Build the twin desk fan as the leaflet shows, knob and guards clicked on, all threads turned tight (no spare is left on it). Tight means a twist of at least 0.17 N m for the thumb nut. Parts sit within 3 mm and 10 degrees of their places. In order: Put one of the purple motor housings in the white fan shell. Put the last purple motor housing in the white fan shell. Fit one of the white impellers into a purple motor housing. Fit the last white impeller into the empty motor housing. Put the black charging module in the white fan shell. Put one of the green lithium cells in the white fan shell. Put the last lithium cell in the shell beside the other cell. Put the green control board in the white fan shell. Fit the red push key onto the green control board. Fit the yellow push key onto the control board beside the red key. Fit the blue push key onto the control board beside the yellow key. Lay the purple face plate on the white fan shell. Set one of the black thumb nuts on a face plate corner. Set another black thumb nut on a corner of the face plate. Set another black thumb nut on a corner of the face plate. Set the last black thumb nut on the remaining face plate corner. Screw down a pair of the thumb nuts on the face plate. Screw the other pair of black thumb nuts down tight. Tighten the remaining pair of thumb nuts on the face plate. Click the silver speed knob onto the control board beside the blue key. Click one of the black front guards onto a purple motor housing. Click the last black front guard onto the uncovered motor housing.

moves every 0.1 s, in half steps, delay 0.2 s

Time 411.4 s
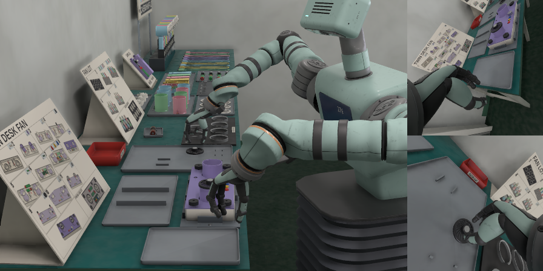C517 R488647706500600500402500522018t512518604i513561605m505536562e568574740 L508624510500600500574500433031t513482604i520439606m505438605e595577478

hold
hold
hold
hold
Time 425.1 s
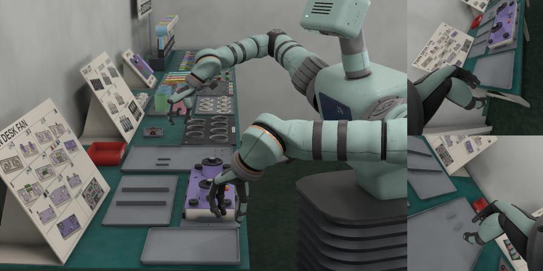C517 R476625687500600500402500479017t513519604i513560605m506536563e557572737 L508624510500600500574500433031t513482604i520439606m505438605e595577478

hold
hold
hold
hold
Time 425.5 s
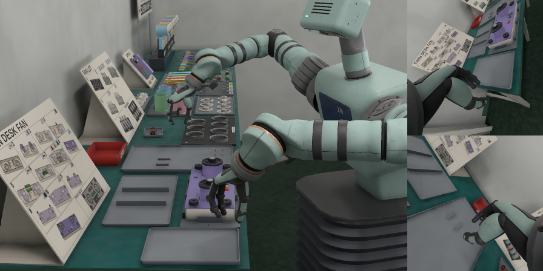C517 R476625687500600500402500479017t513519604i513560605m506536563e557572737 L508624510500600500574500433031t513482604i520439606m505438605e595577478

hold
hold
hold
hold
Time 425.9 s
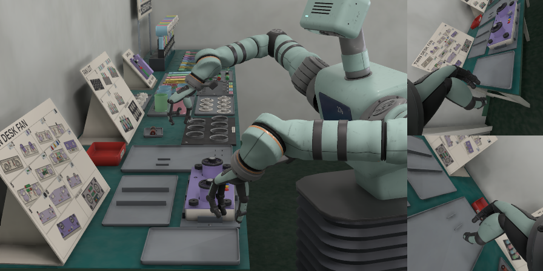C517 R476625687500600500402500479017t513519604i513560605m506536563e557572737 L508624510500600500574500433031t513482604i520439606m505438605e595577478

done
